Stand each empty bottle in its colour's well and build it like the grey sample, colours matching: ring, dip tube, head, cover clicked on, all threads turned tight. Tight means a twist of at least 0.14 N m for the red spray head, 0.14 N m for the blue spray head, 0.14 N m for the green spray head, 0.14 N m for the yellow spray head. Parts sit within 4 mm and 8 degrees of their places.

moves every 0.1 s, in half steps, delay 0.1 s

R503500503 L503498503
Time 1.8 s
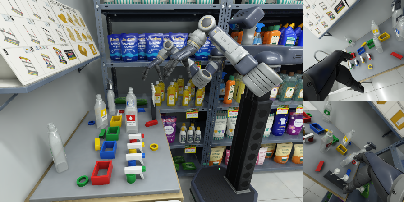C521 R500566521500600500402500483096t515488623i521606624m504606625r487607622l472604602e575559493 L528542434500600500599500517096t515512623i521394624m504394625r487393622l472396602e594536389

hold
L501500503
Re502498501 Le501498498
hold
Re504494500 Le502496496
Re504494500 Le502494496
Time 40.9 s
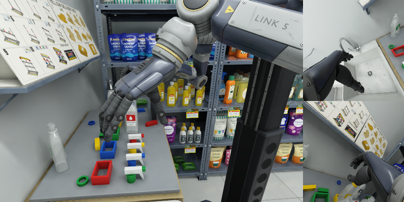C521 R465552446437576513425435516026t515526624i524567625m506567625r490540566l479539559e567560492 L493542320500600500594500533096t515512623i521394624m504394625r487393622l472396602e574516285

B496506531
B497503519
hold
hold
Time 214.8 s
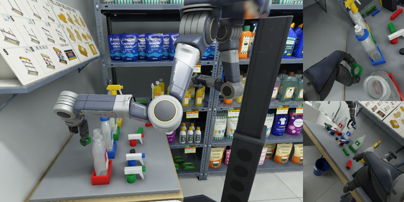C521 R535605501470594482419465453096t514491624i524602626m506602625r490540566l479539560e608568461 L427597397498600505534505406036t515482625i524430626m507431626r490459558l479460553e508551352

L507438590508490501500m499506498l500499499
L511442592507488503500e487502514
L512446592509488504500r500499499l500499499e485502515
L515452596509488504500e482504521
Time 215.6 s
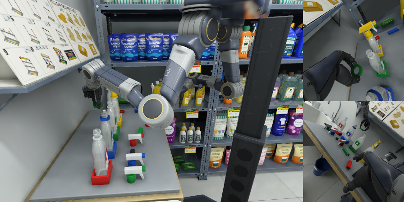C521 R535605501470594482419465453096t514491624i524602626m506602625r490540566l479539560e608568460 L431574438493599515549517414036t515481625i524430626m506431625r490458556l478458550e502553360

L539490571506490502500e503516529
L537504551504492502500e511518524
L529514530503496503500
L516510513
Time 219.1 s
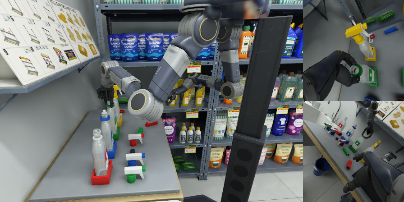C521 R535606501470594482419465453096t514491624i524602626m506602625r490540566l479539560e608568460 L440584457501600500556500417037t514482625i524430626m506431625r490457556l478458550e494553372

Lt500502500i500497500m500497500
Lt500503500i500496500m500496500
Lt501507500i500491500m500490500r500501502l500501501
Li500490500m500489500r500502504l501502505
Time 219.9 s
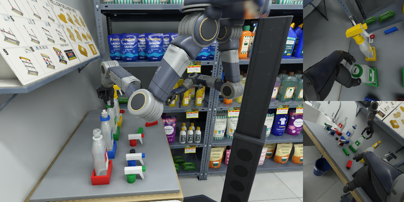C521 R535605501470594482419465453095t515491624i524602626m506602625r490540566l479539560e608568460 L440584457501600500556500417057t515489625i524417626m506417626r490459562l478461556e494553372

R480464511505510493500t500512500i500490499m500488500 L499464497r500500502e480484496
R463452521506514492500t500511500i500491499m500488500 L482484490506504502500r500500502e491490490
R447444532505518489500t500513500i500490500m500488500 L463516480510510507500l500500501e511502485
R438438543506520487500t500514500i500487500m500488500 L450544465514514508500e523510482
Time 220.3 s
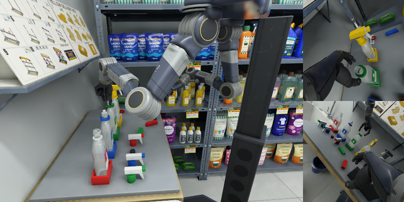C521 R529597505474596488414471459067t515506624i524589625m506587625r490540566l479539560e607569463 L437580456499600503554503416057t515489625i524417626m506417626r490460565l479461559e491551371

R435438550506522485500t500512500i500488500m500488500 L444556454518516510500
R436440557507524483500t500510500i500488500m500488500 L441554444518518510500
R439442561504524485500t500508500i500490500m500495500 L440544437518518510500
R443446567504522485500t500502500i500495500m500495500 L439530430518518510500
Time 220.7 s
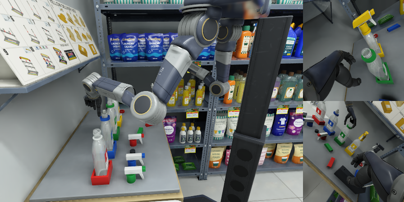C521 R515584517485599496405484473037t515521625i524574625m506572625r490540566l479539560e598571480 L424592446494599516542517411057t515489625i524417626m506417626r490460566l479461559e496553367

R448452571504522485500t500503500i500496500 L440516426518516510500
R453462569504520486500l500500499 L445510435516514509500
R461474561502518490500t500507498i500496499m500496499r500500498l500500498 L452508449513514506500
R473492547501514492500t500502500i500499500m500498500r499500500l500500499 L466512468509510504500
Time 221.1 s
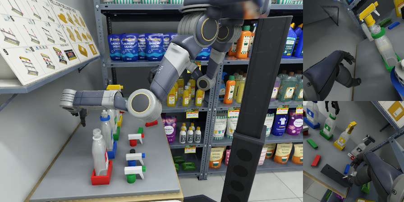C521 R503575532496600500401496488029t515525624i524568625m506569625r490540566l479539559e584566498 L410596432491595529531530410057t515489625i524417626m506417626r490460566l479461559e493551367

R486506533501510494500t500499500i500501500m501500500r500500501l500500501 L481518483505504504500
R495506517t500498501r500500501l500500501 L494514493501502503500
Rm500501500
hold
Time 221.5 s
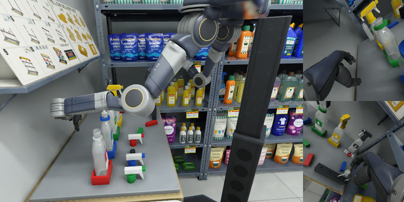C521 R500576538500600500400500494027t515525624i524568625m507568625r490540566l479539560e579563504 L406599429491594533527534410057t515489625i524417626m506417626r490460566l479461559e488548370

hold
R504514500t500505500i500496500m500496500
R504528500t500506500m500495500
R504528500i500495500m500495500
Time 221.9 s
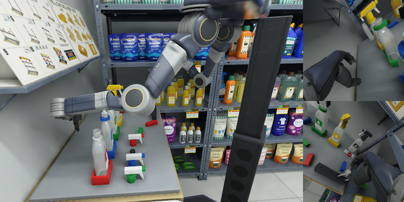C521 R500578538499600500400499494023t515528625i524567625m506566625r490540566l479539560e580564503 L406599428491594533527534410057t515489625i524417626m506417626r490460566l479461559e488548370

R504520502t500505500i500495500m500495500
R504512502t500505500i500495500m500495500
R503506499t500505500i500495500m500495500
Rt500505500i500495500m500499500
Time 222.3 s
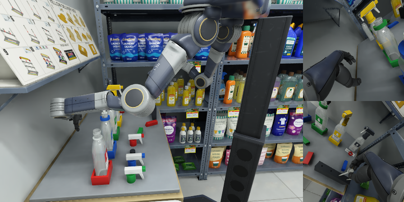C521 R500582538499600500400499494012t515534625i524561625m506561626r490540566l479539560e581565501 L406599428491594532527534410057t515489625i524417626m506417626r490460566l479461559e488548370

Rt500501499i500495500m500500499
Ri500495500
Rt500505499i500499499m500497499
Rt500511498i499498499m500495499r500500498l500500499
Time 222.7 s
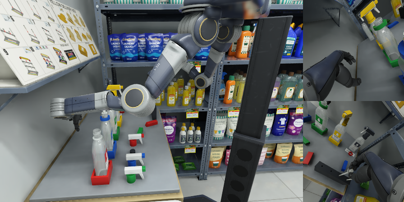C521 R500582538499600500400499494009t515533624i524556626m506560625r490540566l479539560e581565501 L406599428491594533527534410057t515489625i524417626m506417626r490460566l479461559e488548370

Rt501515496i499497498m500494498r500500497l501500497
R504496500t501513496i499495498r500500497
R504476500t501510497r500500497l501501497
R504450502t501509497r500500497l501501497
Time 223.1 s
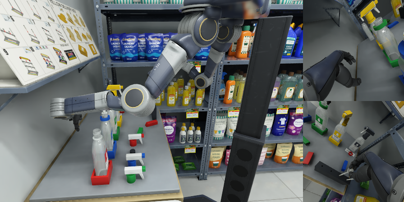C521 R500581538500600500400500494007t515537625i524557625m507561626r490540563l479539557e581565501 L406599429491594532527534410057t515489625i524417626m506417626r490460566l479461559e488548370

R502426501t501508497i499495498r500500497
R503412499i499496499r500500497l500500498
R501402494t501508498m499494498r500501497l500500498
R494404484l500501498
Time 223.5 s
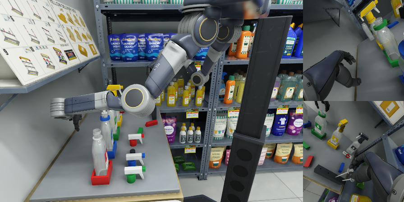C521 R500565538499600500400499494008t515536624i524557625m507561626r490540559l479540554e577561507 L406599428491594532527534410057t515489625i524417626m506417626r490460566l479461559e488548370

R474430458l500501499
R453456432t500507498r499501499
R443468419
R442468416t500505499i499497499m500496498r500501500
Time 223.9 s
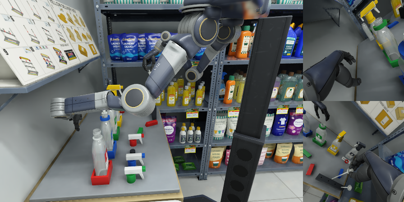C521 R493551527499600500400499494007t515536625i524557626m506560626r490541558l479541552e568556511 L406599429491594532527534410057t515489625i524417626m506417626r490460566l479461559e488548370

R443466419r500500501l500500501
R444464422r500500502
R444462422t500505498l500500502
R444462422
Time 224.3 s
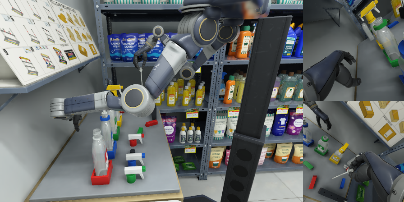C521 R479543510500600500400500494007t515536625i524557626m506560626r490541559l478541553e557550508 L406599428491594532527534410057t515489625i524417626m506417626r490460566l479461559e488548370

R444462422
R445462420
R445462420
R446462422
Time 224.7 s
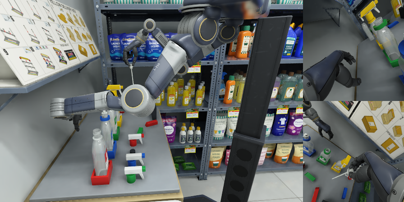C521 R466535492500600500400500494008t515536624i524557626m506560626r490542560l478541554e545542503 L406599428491594532527534410057t515489625i524417626m506417626r490460566l479461559e488548370

R446462422
R446462422501500503500
R446462422
R448464423t500506498
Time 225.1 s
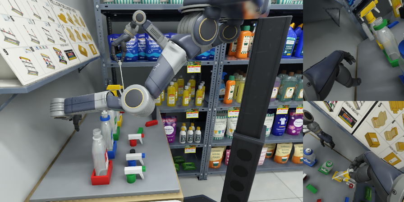C521 R453527475500600501400500494008t515536624i524557626m506560626r490542560l478541554e534531495 L406599428491594532527534410057t515489625i524417626m506417626r490460566l479461559e488548370

R452472429t500507498l501500499
R460480437r500500499
R471494455i499496499m500495498
R484504471498500504500l500500499
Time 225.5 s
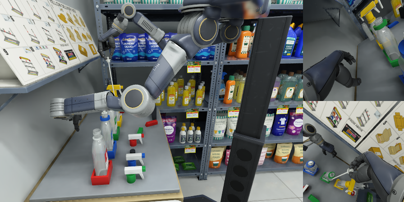C521 R442522460499600501400500494007t515536624i524557626m506560626r490542559l479541554e527518485 L406599428491594533527534410057t515489625i524417626m506417626r490460566l479461559e488548370

R495506487t500506499i499497499m500496498
Rt500505499
Rr500500501l501500501
hold
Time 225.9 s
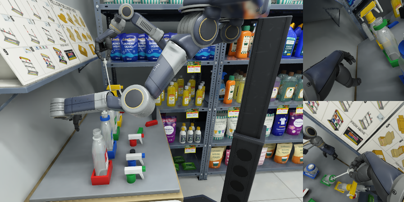C521 R440523457498600500400498494005t514537624i523557626m506557624r490541559l478541553e527517482 L406599429491594532527534410057t515489625i524417626m506417626r490460566l479461559e489548370

hold
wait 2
R506496502
hold
hold
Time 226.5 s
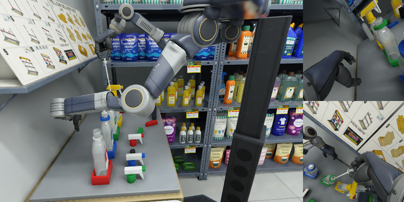C521 R440523457498600500400498494005t514537624i523557626m506557624r490541560l479541554e527517482 L406599428491594533527534410057t515489625i524417626m506417626r490460566l479461559e488548370

hold
R489508506
R474522510
R483540508
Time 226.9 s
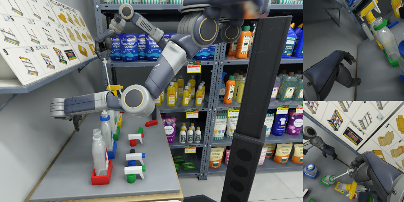C521 R439524458498600500400498494005t514537624i523557626m506557624r490541560l479541554e527517482 L406599428491594533527534410057t515489625i524417626m506417626r490460566l479461559e488548370

R502560501t502504499i500496498l500499501
R513582499501500503500
R519594497502500505500
R521602496502500505500
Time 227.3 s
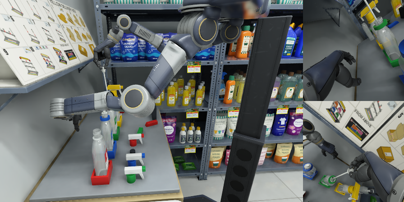C521 R437537458498600500400498493005t514537624i524557625m506557624r490541560l479540555e529524483 L406599428491594533527534410057t515489625i524417626m506417626r490460566l479461559e488548370

R519606495502500505500
R516602498501500507500e537556510
R512594498501500507500
R509584499
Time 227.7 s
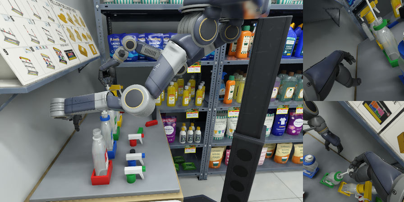C521 R440560457494600502400494493005t514537624i524557625m506557624r490541560l479540555e538539485 L406599428491594533527534410057t515489625i524417626m506417626r490460566l479461559e488548370

R509572499501500503500
R507548499
R504526500
R503510499499500502500
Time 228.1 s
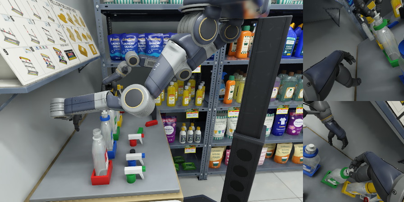C521 R441575457491600503401492493005t514537624i524557625m506557624r490541560l479540555e543546485 L406599428491594533527534410057t515489625i524417626m506417626r490460566l479461559e488548370

R504504500
R504500502
Rt503505499
hold
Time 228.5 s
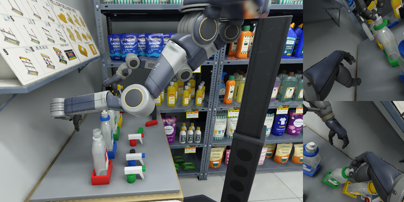C521 R441577457491600502401491493005t514537624i524557625m506557624r490541560l479540555e544546485 L406599428491594533527534410057t515489625i524417626m506417626r490460566l479461559e488548370

hold
hold
R504498500t501502499i499498499m500500501
R504496500t500499500i500499500m500499500
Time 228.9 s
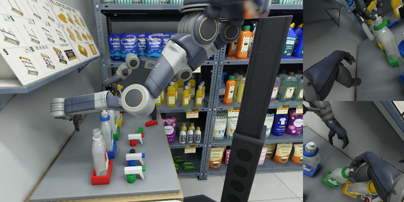C521 R441577457491600502401491493004t515537625i524557625m506557624r490541560l479540555e544546485 L406599428491594533527534410057t515489625i524417626m506417626r490460566l479461559e488548370

Rt500498500i500501500m500502500
Rt500497500i500503500m500503499
Rt500496500i500504500m500505500
Rt500492500i500508500m500508500r500500502l500500501
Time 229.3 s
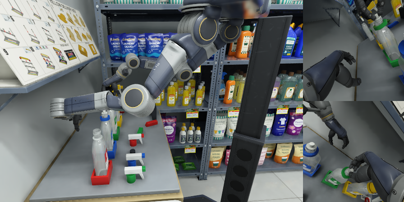C521 R441577457491600502401491493008t515535625i524559625m506558624r490541560l479540555e544546485 L406599428491594533527534410057t515489625i524417626m506417626r490460566l479461559e488548370

Rt500492500m500507501r500499503l500500502
Rr500499504l500500503
Rm500502501r500499503l500500502
Rr500500502l500500502
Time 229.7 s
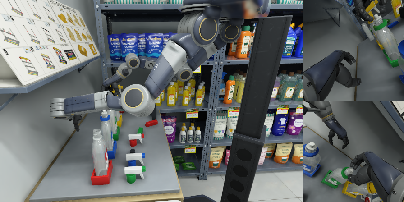C521 R441577457491600502401491493024t515527625i524566625m506566625r490541563l478540557e544546485 L406599428491594533527534410057t515489625i524417626m506417626r490460566l479461559e488548370

R504496502i499501500r500500502 L504496500
R504482502 L516488503
R506464502 L534478508e522512479
R522458509501506498500l501499501 L551468507498500499500
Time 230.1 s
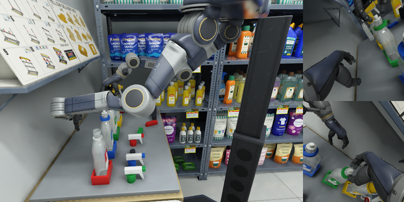C521 R441575457491600502401491493026t515526624i524567625m506567625r490540566l478540559e544546485 L407598429491594532527534410057t515489625i524417626m506417626r490460566l479461559e490548369

R541460520500514496500 L567460501496500498500
R560464528497518492500 L576450491491500496500
R571470533497520492500 L577444483486500496500
R564472534497520492500 L574438475485500496500e536500463
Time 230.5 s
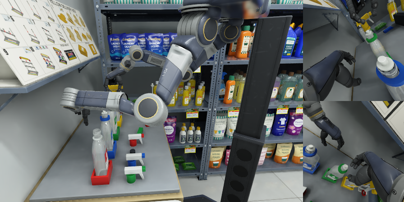C521 R449567461494600502400494502026t515526624i523568625m506567625r490540566l479539560e546548486 L420590428492595529528530409057t515489625i524417626m506417626r490460566l479461559e500553362

R554472527497518492500 L567434470483500495500e525490463
R539478521498514495500 L563432466483500495500e515486465
R527486514500510496500 L561430465483500493500e510482467
R517492507 L566434472483500493500e506482470
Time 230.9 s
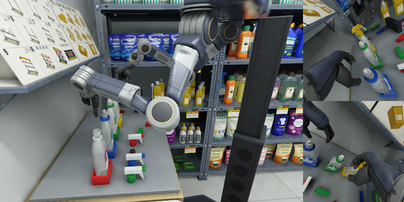C521 R460561467498600500401498515026t515526624i523568625m506567625r490540566l479539560e549551488 L434576422494598517529518406057t515489625i524417626m506417626r490460566l479461559e508553354

L571440483485500494500e505482474
L570462500485500494500
L565484517486500496500
L549504523490500498500
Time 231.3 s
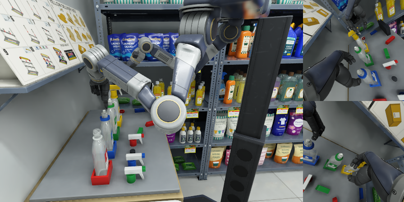C521 R462560467500600501401500517026t515526624i523568625m506567625r490540566l479539560e549551488 L449565417498600506530506405057t515489625i524417626m506417626r490460566l479461559e510550349

L531514520493500497500
L515512511
hold
hold
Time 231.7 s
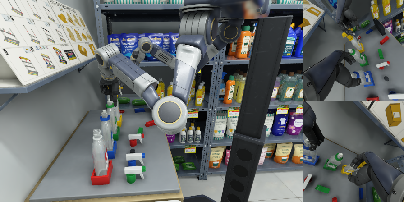C521 R462561468500600501401500517026t515526624i523568625m506567625r490540566l479539560e549551488 L456567421500600500531500405057t515489625i524417626m506417626r490460566l479461559e511552350

hold
hold
B500500506
B500500517
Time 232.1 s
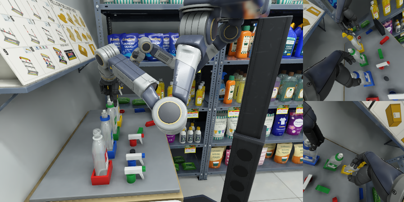C521 R462561467500600501401500517026t515526624i523568625m506567625r490540566l479539560e549551488 L456567421500600500530500405057t515489625i524417626m506417626r490460566l479461559e511552350

B500500529
B499500541
B499500552
B499500561
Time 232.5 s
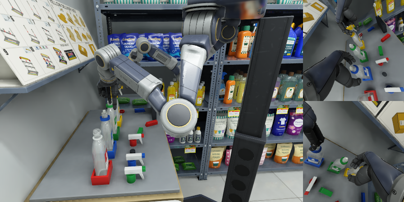C521 R459561458500600500400500509026t515526624i523568625m506567625r490540566l479539560e544551485 L456567411500600500538500408057t515489625i524417626m506417626r490460566l479461559e518552344

B499500567
B499501572
B499501575
B499500576
